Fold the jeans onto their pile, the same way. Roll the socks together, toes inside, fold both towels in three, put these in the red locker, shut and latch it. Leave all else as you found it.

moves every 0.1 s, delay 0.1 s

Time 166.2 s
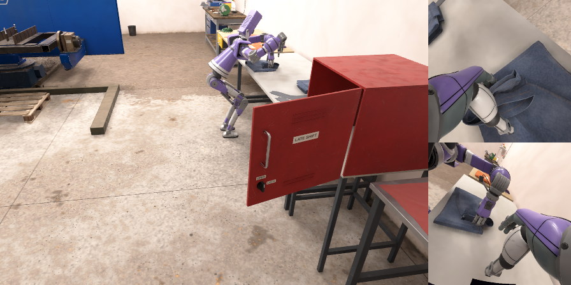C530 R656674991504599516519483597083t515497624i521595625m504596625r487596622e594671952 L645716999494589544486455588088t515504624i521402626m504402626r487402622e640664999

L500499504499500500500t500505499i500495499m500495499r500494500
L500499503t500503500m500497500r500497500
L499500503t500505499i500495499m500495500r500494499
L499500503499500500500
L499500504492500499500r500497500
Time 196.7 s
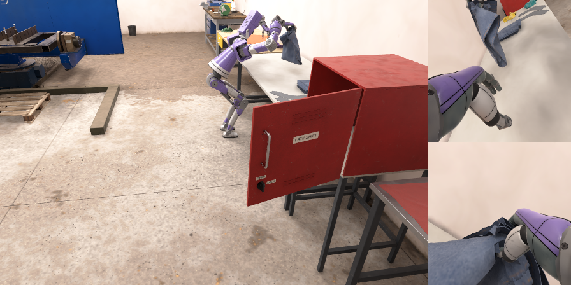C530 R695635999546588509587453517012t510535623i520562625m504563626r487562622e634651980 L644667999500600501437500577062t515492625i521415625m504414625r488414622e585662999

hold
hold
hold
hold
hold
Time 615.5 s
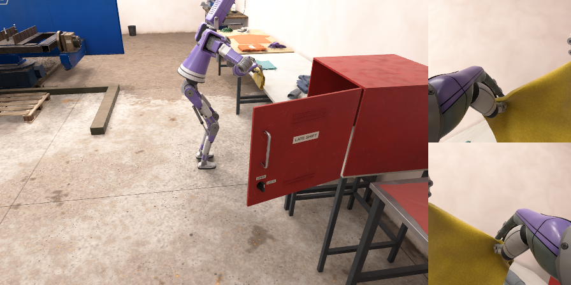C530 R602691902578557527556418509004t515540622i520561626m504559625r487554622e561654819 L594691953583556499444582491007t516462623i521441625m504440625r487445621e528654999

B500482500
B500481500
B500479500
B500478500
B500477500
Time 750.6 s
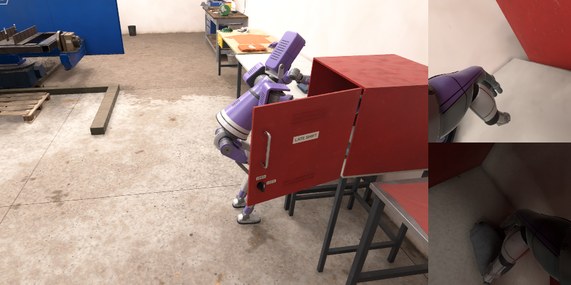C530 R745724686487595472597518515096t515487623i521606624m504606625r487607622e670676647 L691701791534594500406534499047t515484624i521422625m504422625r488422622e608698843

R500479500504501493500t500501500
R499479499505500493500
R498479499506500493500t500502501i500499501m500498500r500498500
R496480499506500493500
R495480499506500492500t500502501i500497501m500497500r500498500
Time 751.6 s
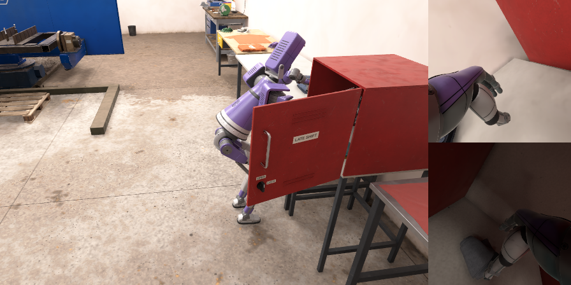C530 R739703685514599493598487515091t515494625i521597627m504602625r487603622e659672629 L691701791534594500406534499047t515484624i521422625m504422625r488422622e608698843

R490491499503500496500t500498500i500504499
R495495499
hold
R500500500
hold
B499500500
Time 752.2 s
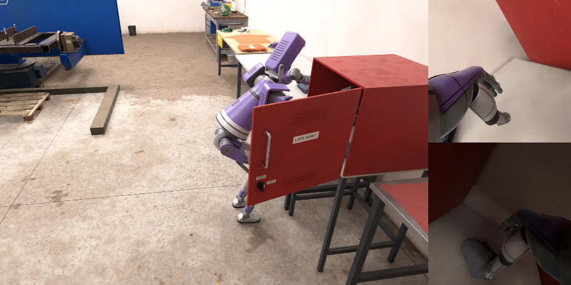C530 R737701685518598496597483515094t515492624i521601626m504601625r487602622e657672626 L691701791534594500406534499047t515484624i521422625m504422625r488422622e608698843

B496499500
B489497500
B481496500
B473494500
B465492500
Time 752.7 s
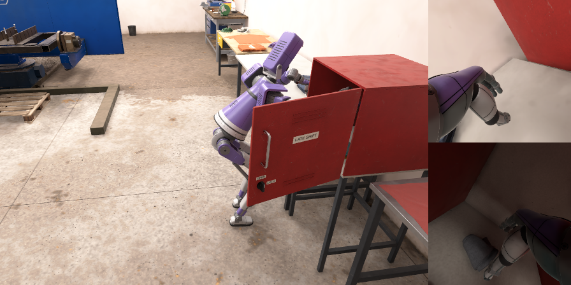C530 R730701682517598495597483515094t515492624i521601626m504601625r487602622e650672624 L684701789534594500406534499047t515484624i521422625m504422625r488422622e601698841

B458490500
B452489500
B446487500
B443486500
B437485500
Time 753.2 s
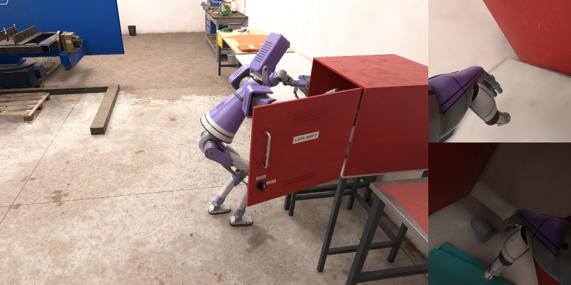C530 R705701672517598495597483515094t515492624i521601626m504601625r487602622e625672613 L659701778534594500406534499047t515484624i521422625m504422625r488422622e576698830

B434485500
B431484499
B429483499
B429483500
B430483500
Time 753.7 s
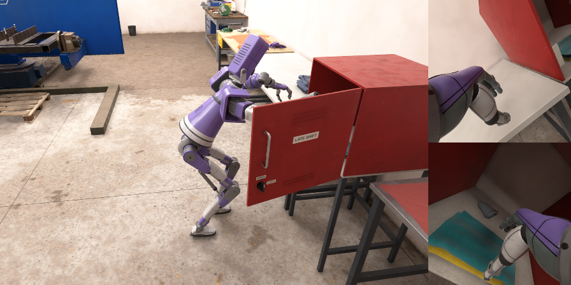C530 R670701658518598495597483515094t515492624i521601626m504601625r487602622e590672599 L624701764534594500406534499047t515484624i521422625m504422625r488422622e542698816

B431484500
B433484500
B437485500
B440486500
B445487500
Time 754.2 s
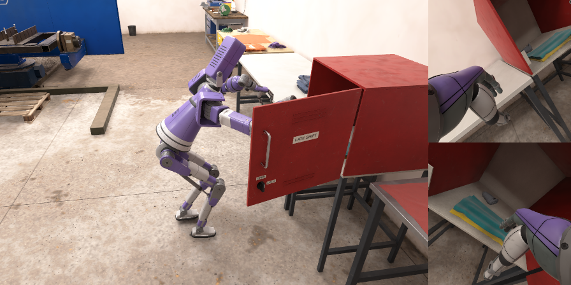C530 R636700644518598496597483515094t515492624i521601626m504601625r487602622e556672586 L590701750534594500406534499047t515484624i521422625m504422625r488422622e508698803

B449488500
B455490500
B462491500
B470493500
B478495500
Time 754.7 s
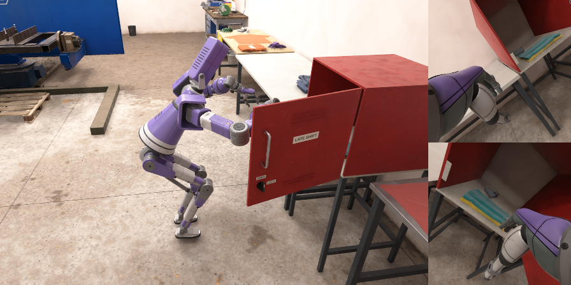C530 R615700636518598496597483515094t515492624i521601626m504601625r487602622e535672577 L569700742534594500406534499047t515484624i521422625m504422625r488422622e487698794

B485496500
B493498500
hold
hold
hold
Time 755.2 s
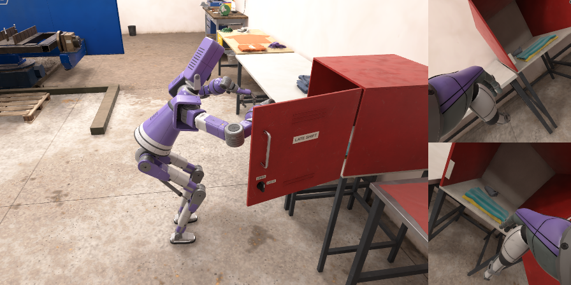C530 R611701634518598495597483515094t515492624i521601626m504601625r487602622e531672576 L566701740534594500406534499047t515484624i521422625m504422625r488422622e483698793

hold
R494497493501500500500t500501500i500501499m500498500r500499500 L498501503499500499500
R487495486503500500500t500504500i500498500m500495500r500495500 L497502506497499499500
R481493479504501500500t500504500 L496503509495499498500
R477491474504501501500t500504500i500498499m500495500r500495500 L495504511494499498500
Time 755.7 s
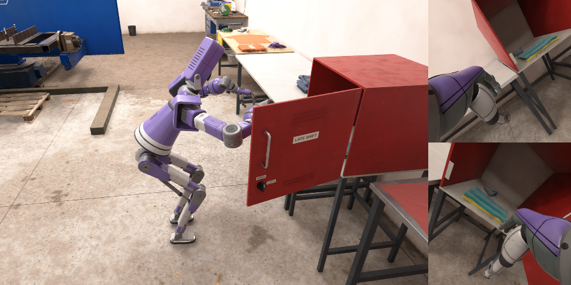C530 R606699629518598499598482514085t515496625i521596627m504597625r487598622e526672570 L564701742536593496407536497047t515484624i521422625m504422625r488422622e478697794

R475490473505500501500t500504500i500497498m500496500r500496500 L494505513494499497500
R475491474505500501500i500507498m500499500 L494504512494499497500
R475491472505501501500t500507501i500504499m500498500r500497500 L495504511494499497500
R475490473505501501500t500503500i500502499m500495500r500496500 L495504511494498498500
R475490473505500501500t500503499i500492499r500495500 L495504511494498498500
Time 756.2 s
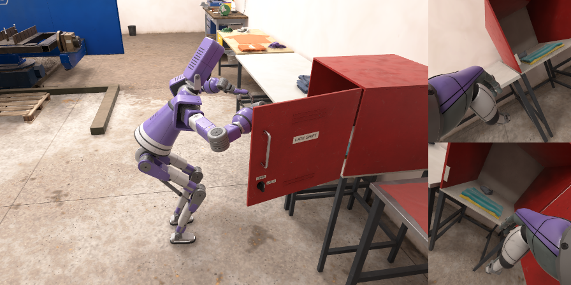C530 R593694615517598507598482511077t515503625i521598626m504592625r487592622e507669558 L562704748540591487409539491047t515484624i521422625m504422625r488422622e464691799

R475491474505500501500t500503499i500491499m500495500r500495500 L495504510495499497500
R475492474505501501500t500503500i500490500m500495501r500495500 L495504510495499497500
R475491474505501501500t500505500i500495500m500495500r500495500 L496504510494499498500e482486502
R475491474505500501500t500505500i500495500m500495500r500495500 L496504509494499498500e482498500
R474491474505500501500i500496500m500495500r500495500 L496505509494499498500e483504498
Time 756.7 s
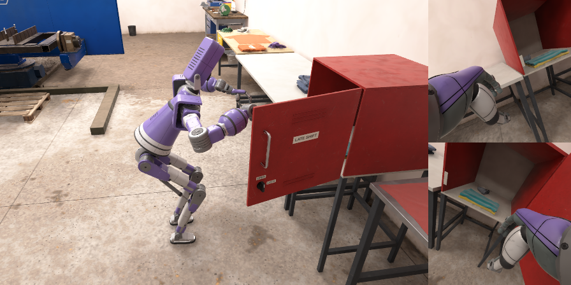C530 R579689601516597516598482509061t515509624i521585625m504584625r487584622e486665552 L560705753545587478411542485047t515484624i521422625m504422625r488422622e453684801

R473492474505501501500t500504500i500495500m500495500r500495500e461497496 L495504509494499498500e483511496
R474492474505501501500t500504500i500495500m500495500r500495500 L495504509495498497500e485518493
R475492475505500501500t500504500i500495500m500495500r500495500 L496504509495499497500e486520492
R474492475505500502500t500504500i500495500m500495500r500495500 L497504508495500498500
R473492474506500502500t500504500i500495500m500495500r500495500 L496504508495500498500
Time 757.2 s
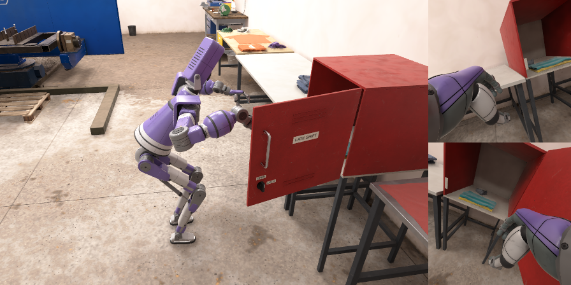C530 R565684588515596525598483506047t515515624i521577625m504576625r487576622e466664551 L558707757549582470413544479047t515484624i521422625m504422625r488422622e445692797

R474492475507500502500t500506500i500495500m500495500r500495500 L496504508495499498500
R473492475507500502500t500504500i500495500m500496500r500496500 L496504507494499498500
R473493475506500502500t500506500i500495500m500495500r500495500 L497504507495500498500
R473493475506500502500i500495500m500496500r500496500e480509505 L497504507495500498500
R473493476506500502500t500504500i500494500m500495500r500495500e483509505 L496503507495500498500
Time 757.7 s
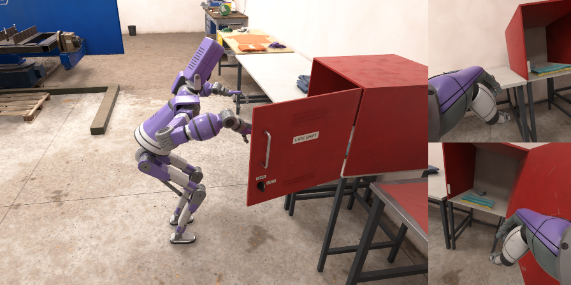C530 R550680575512592536599485504031t515522624i521569626m504568625r488568622e451667554 L556709761552577463415546474047t515484624i521422625m504422625r488422622e439696794

R473493475506500502500t500504500i500495500m500496500r500496500 L496503507495500497500
R473493476506500502500t500504500i500494500m500495500r500495500 L497503507495500497500
R472492476506500502500t500505500m500496500 L497504506494500498500
R472493476506500502500t500505500i500495500m500495500r500495500 L497504506494500498500
R473494476506499502500t499505500 L497503506495499498500
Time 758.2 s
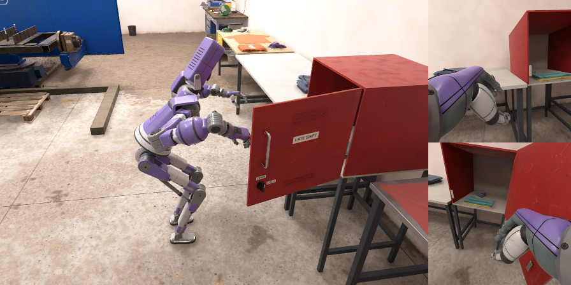C530 R535676563510588547599487502017t516529624i521561626m504561625r488562622e443669557 L554710764556570455417547470047t515484624i521422625m504422625r488422622e434697792

R472494476506499503500t499505500i500495500m500495500r500495500 L497503506495499498500
R471493476506500503500t500505500 L497504505495500498500
R472493478506500502500t500505500i500494500m500495500r500495500 L497503505495500497500
R478495482505500501500t500505500i500494500m500495500r500495500 L498502504496500498500
R485497487504500501500t500505500m500495500r500495500 L499502503497500499500
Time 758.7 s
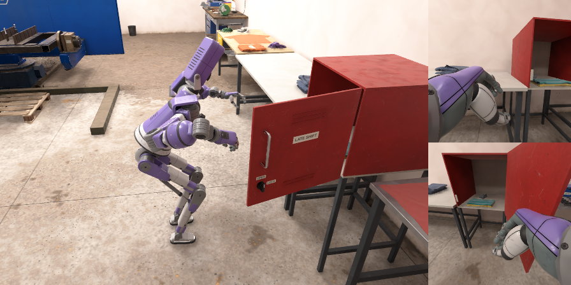C530 R521672552507582556599490502002t515536625i521554626m504554626r487554622e439670558 L553712767559563450419547465047t515484624i521422625m504422625r488422622e431695792

R492498493t500505500 L500501502
Rt500505500
Rt500504499i500497499m500498499
Rt501507498i500495498m500498499
Rt501505498
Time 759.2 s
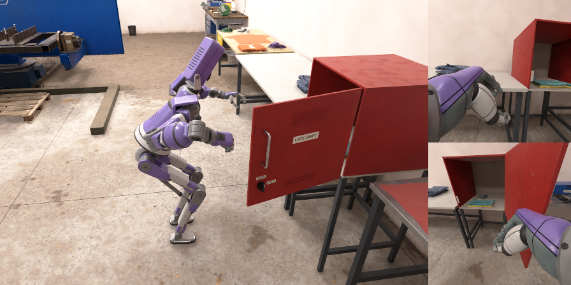C530 R519672550507581558600491501000t515541625i521551626m504550625r488551622e439670558 L553712767559563449419547464047t515484624i521422625m504422625r488422622e431694792

Rt500503499i500497499
Rt500503499
Rt501504499
R501501500
hold
R500500500t500503499
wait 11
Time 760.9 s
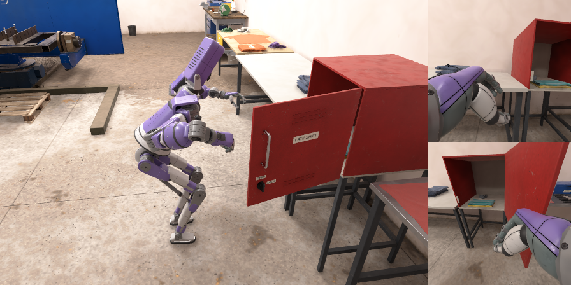C530 R519672550507581558600491501000t515541624i521551626m504550625r488551622e439670558 L553712767559563449419547464047t515484624i521422625m504422625r488422622e431694792

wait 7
B501499500
B501494500
B501487500
B501480501
B501474501
B501470501
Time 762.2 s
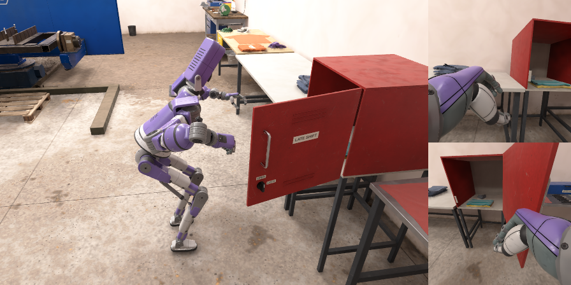C530 R521672543507582558600491502000t515541624i521551626m504550625r488551622e441670551 L554712760559563449419547464047t515484624i521422625m504422625r488422622e432694785

B501467501
B501466501
B501466501
B502468501
B502473501
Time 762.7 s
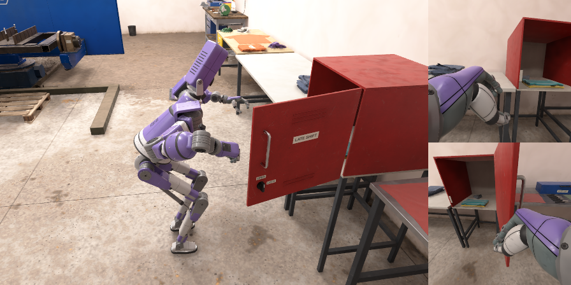C530 R525672525506581558600491502000t515541624i521551626m504550625r488551622e445670533 L557712742559563449419547464047t515484624i521422625m504422625r488422622e435694767

B501478500
B500485500
B500492500
B502495500
B506491500
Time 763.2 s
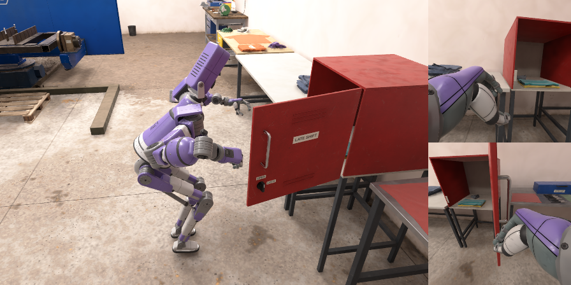C530 R526672518506581558600491502000t515541624i521551626m504550625r488551622e447670526 L559712735559563449419547464047t515484624i521422625m504422625r488422622e437694760

B511483500
B516477500
B517475500
B514479500
B508487500
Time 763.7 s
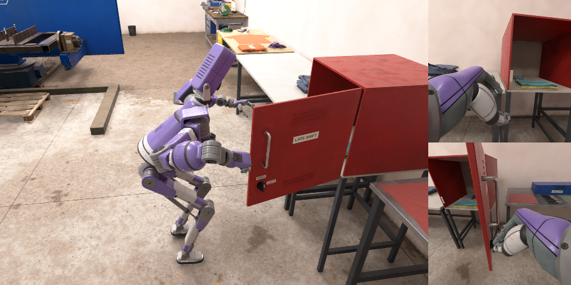C530 R536672508506581558600491502000t515541624i521551626m504550625r488551622e456670517 L568712726559563449419547464047t515484624i521422625m504422625r488422622e446694751

hold
hold
hold
hold
hold
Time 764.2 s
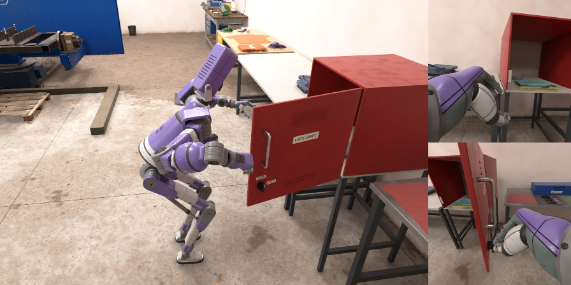C530 R536672508506581558600491502000t515541624i521551626m504550625r488551622e456670516 L568712725559563449419547464047t515484624i521422625m504422625r488422622e446694750

hold
hold
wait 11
R509499499502499501500
R520498498505497501500
R529498497507495502500
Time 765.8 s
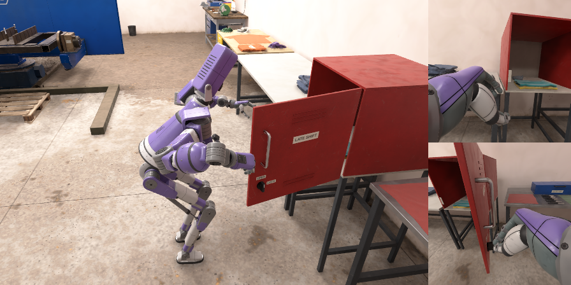C530 R540671507504579561600491504000t515541624i521551626m504550625r488551622e461669514 L568712725559563449419547464047t515484624i521422625m504422625r488422622e447694750

R533498497508495502500
R534497499508494502500
R533497500508494502500
R532498501508494502500
R531498502509495502500
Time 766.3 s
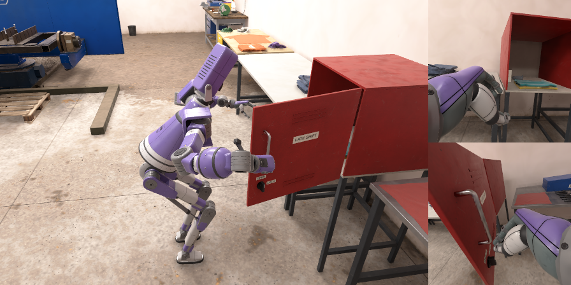C530 R557670507494569572599494514000t515541624i521551626m504550625r488551622e482666508 L569712725559563449419547464047t515484624i521422625m504422625r488422622e447694750

R530498503509495502500
R529498503508494502500
R527498504507494502500
R525499505507494502500
R523499510507494503500
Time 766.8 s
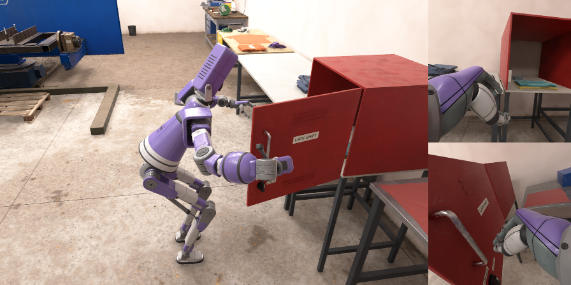C530 R571668509484557580597495523000t515541624i521551626m504550625r488551622e504665509 L569712725559563449419547464047t515484624i521422625m504422625r488422622e447694750

R522499516506494504500
R520499522505494504500
R518499526505494503500
R517500531505494503500
R514500532505494504500
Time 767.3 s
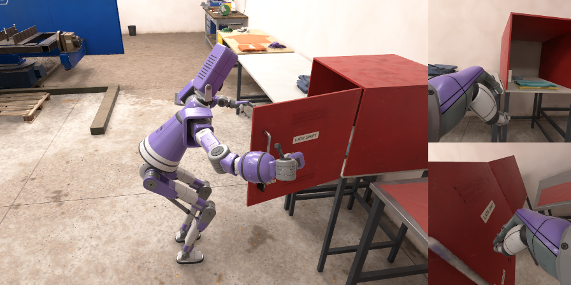C530 R581667521471547583594498534000t515541624i521551626m504550625r488551622e515666512 L568712725559563449419547464047t515484624i521422625m504422625r488422622e447694750

R510500527504496503500
R507500521503497502500
R503500514
R500500512
R497500510
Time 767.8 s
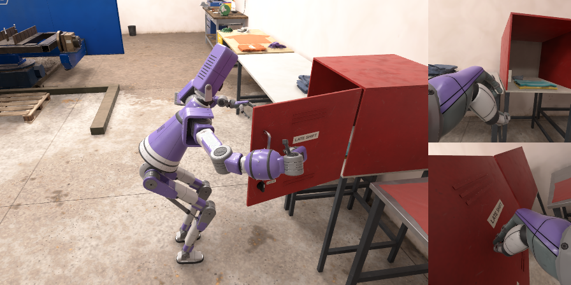C530 R584667532465543583592500539000t515541624i521551626m504550625r488551622e515667512 L569712725559563449419547464047t515484624i521422625m504422625r488422622e447694750

R497499509
R498500508
R498500508
R497500508
R496500509500499499500
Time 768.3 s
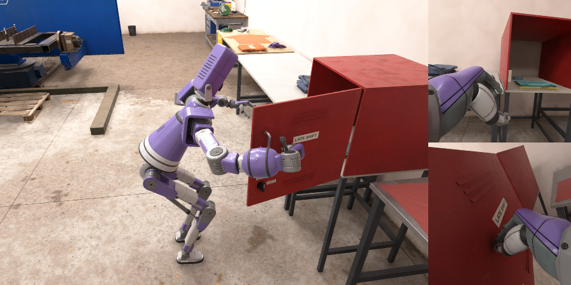C530 R583667537465543583592500539000t515541624i521551626m504550625r488551622e511667511 L569712725559563449419547464047t515484624i521422625m504422625r488422622e447694750

R496500509499499497500
R496499508499500497500
R496499509499500497500
R495500511499500497500
R495500512499499497500
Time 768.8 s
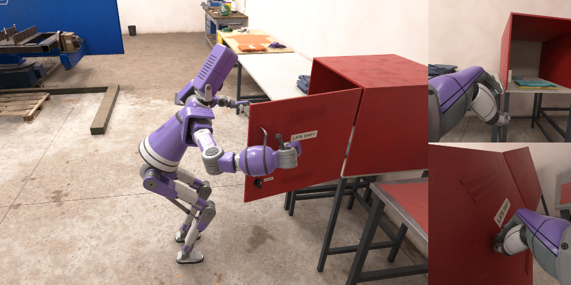C530 R581667542467546582592496540000t515541624i521551626m504550625r488551622e506666510 L569712725559563449419547464047t515484624i521422625m504422625r488422622e447694750

R495499513498499496500
R495499514498500496500
R494499515498500496500
R494500514498499496500
R495500515498499495500
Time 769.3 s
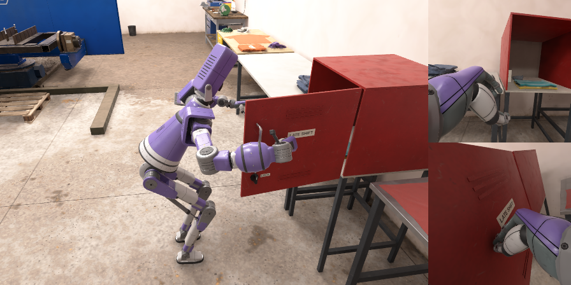C530 R578667549469551580591491541000t515541624i521551626m504550625r488551622e501665509 L568712725559563449419547464047t515484624i521422625m504422625r488422622e447694750

R495500515499499495500e492502498
R495499516499499496500e493503499
R496499515498500496500
R496500515498500496500
R496500516498499496500
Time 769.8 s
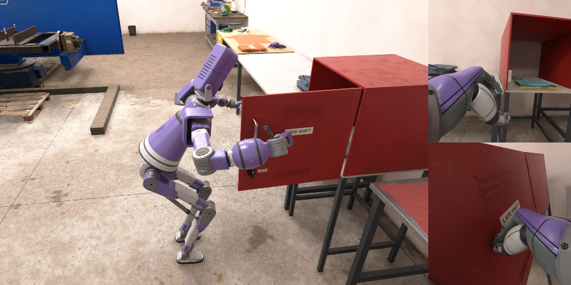C530 R576667558473556578589485542000t515541624i521551626m504550625r488551622e497665508 L568712725559563449419547464047t515484624i521422625m504422625r488422622e447694750

R496500516498499496500
R496499516498499496500
R496499516499499496500
R497499516499500496500
R498500516498500495500
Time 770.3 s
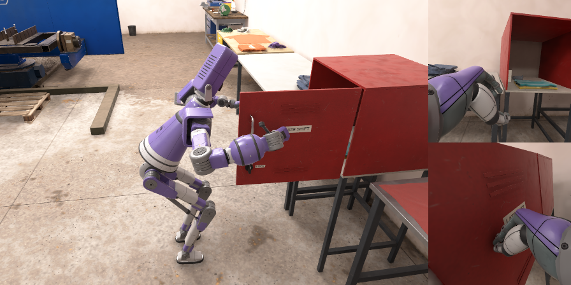C530 R574667566476561576587479544000t515541624i521551626m504550625r488551622e495665508 L569712725559563449419547464047t515484624i521422625m504422625r488422622e447694750

R498500516498499495500
R498499516498499496500
R498499516498499496500
R498500516499499496500
R499500515499500496500
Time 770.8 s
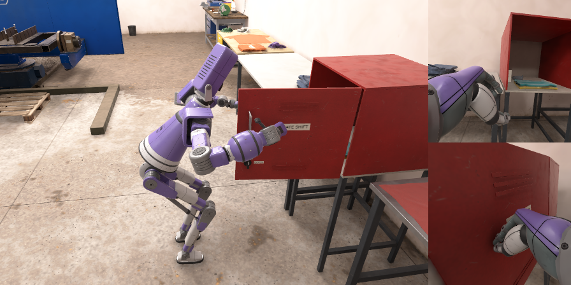C530 R573667575480565573584474547000t515541624i521551626m504550625r488551622e495665508 L568712725559563449419547464047t515484624i521422625m504422625r488422622e447694750

R499500512499500497500
R499500507
R500500502500500499500
hold
hold
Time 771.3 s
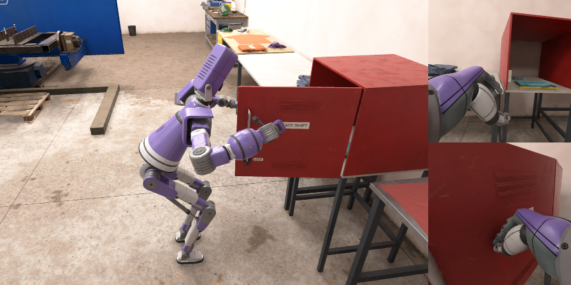C530 R573667578482567572584472547000t515541624i521551626m504550625r488551622e496665508 L569712725559563449419547464047t515484624i521422625m504422625r488422622e447694750

hold
hold
hold
R499500500
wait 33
R500499507499500498500
R500499515498499497500
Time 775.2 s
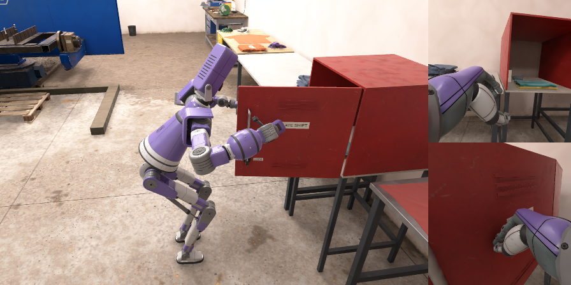C530 R573667578482567572584472547000t515541624i521551626m504550625r488551622e495665508 L569712725559563449419547464047t515484624i521422625m504422625r488422622e447694750

R501500520497499495500
R501500524497499494500
R500499526497499493500
R501499528497499493500
R502500529497499492500t501504499
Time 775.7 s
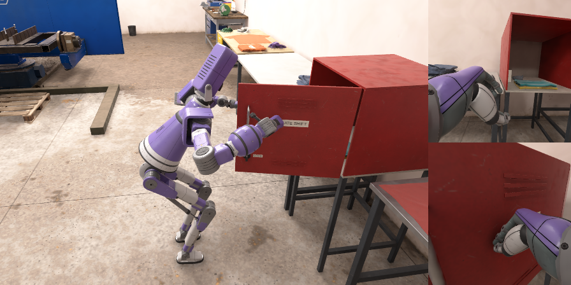C530 R573667590488572568579466550000t514541624i521551626m504550625r488551622e501665509 L568712725559563449419547464047t515484624i521422625m504422625r488422622e447694750

R503500531497498491500
R504500531497498491500
R505499530496499492500
R507499530496499491500
R508500531497499491500
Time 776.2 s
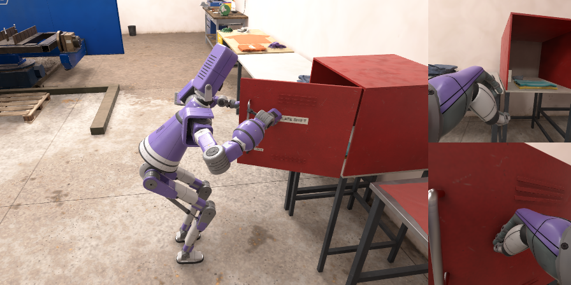C530 R576667606498578562572458555000t515541625i521551626m504550625r488551622e514666512 L568712725559563449419547464047t515484624i521422625m504422625r488422622e447694749

R508500531497499491500
R509500531496499491500e530498512
R511500530497499492500e530495515
R512499529498500493500
R513500529498502494500
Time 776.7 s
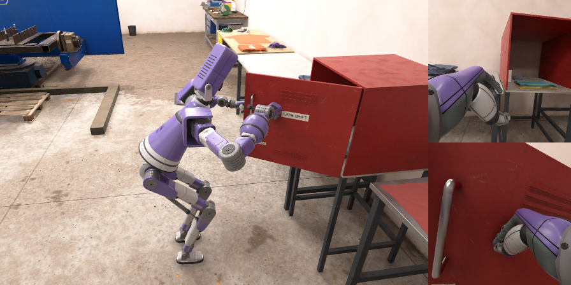C530 R582667622508581558564451560000t515541625i521551626m504549625r488551622e530665519 L568712725559563449419547464047t515484624i521422625m504422625r488422622e447694750

R514500530499504495500
R515500529499505496500
R516501528499505496500
R517501528500505495500
R518501527500506495500
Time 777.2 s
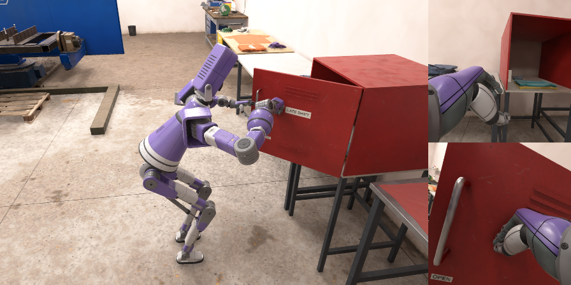C530 R590667637519581555564447556000t515541625i521551626m504549625r488551622e545665530 L568712725559563449419547464047t515484624i521422625m504422625r488422622e447694749

R519500526500506496500
R520500525499505496500
R521500524499505495500e519499525
R522500524499505495500
R522500523500505496500
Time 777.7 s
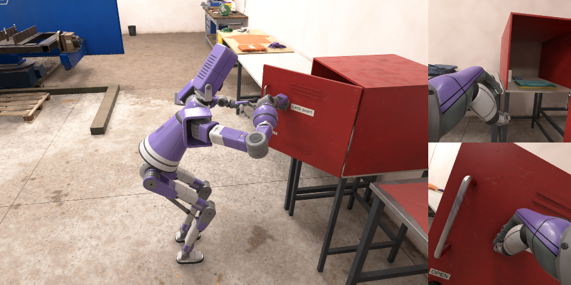C530 R601667651531580551564443551000t515541625i521551626m504549625r488551622e556665544 L569712725559563449419547464047t515484624i521422625m504422625r488422622e447694749

R522501522500505496500
R523501521500505496500
R524500520499505495500
R525500520499505495500
R526501519500505496500e509499524
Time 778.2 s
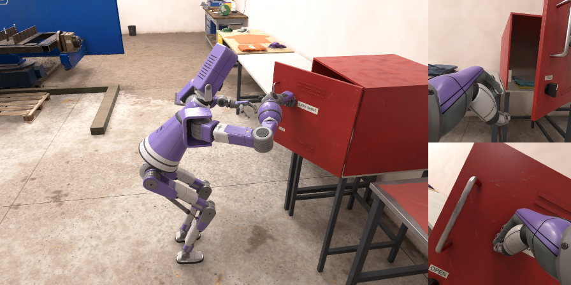C530 R614667662541578547564438546000t515541625i521551626m504549625r488551622e563667558 L568712725559563449419547464047t515484624i521422625m504422625r488422622e447694749

R525501517500505496500e508499524
R523500515500504496500
R522500513499504496500
R522500511499504496500
R520500510500504497500
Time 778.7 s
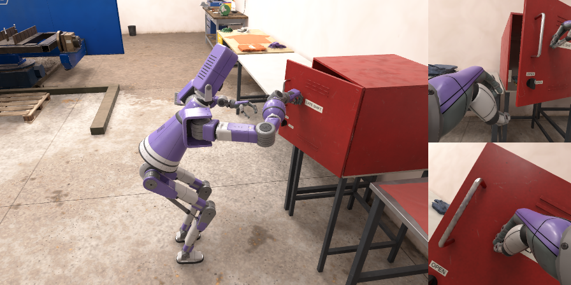C530 R628667670550575543563435541000t515541625i521551626m504549625r488551622e567667570 L568712725559563449419547464047t515484624i521422625m504422625r488422622e447694750

R518500509500503497500
R516500508500503497500
R514500506500503498500
R513500505500502498500
R512500505500502498500e501498510
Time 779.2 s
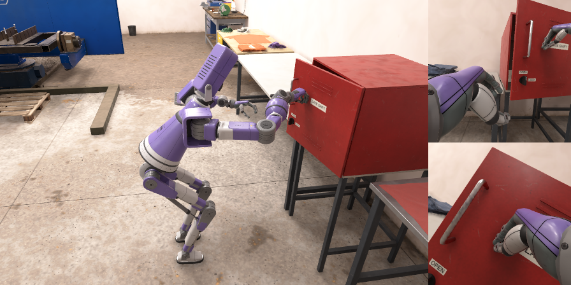C530 R637667674555573540563432538000t515541625i521551626m504549625r488551622e568668578 L568712725559563449419547464047t515484624i521422625m504422625r488422622e447694749

R510501504e501499509
R508500503500501499500e501499508
R507500502500501499500e500498504
R506499502500501499500e500498504
R503500502500501499500
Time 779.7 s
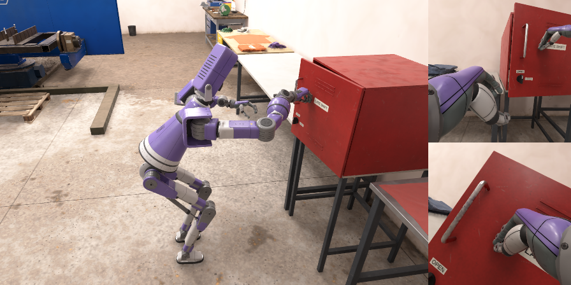C530 R642667676558572538562431537000t515541625i521551626m504549625r488551622e568667581 L569712725559563449419547464047t515484624i521422625m504422625r488422622e447694750

hold
hold
hold
hold
Rt501503499
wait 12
Rt501504499
hold
hold
Rt500503499
hold
hold
hold
hold
Rt501504499
hold
hold
hold
R502500501500502499500
